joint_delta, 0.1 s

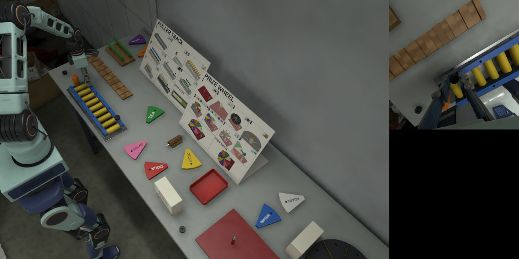R joints -56 47 -13 95 15 40 51, 396 380 75, 0 0 -100, -28 -96 0, 25. Torso joints 445. Base. Camera 100 -856 1223, 37 46 -80, 79 -62 1

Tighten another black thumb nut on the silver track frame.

R451512430500579512742490 B500500500
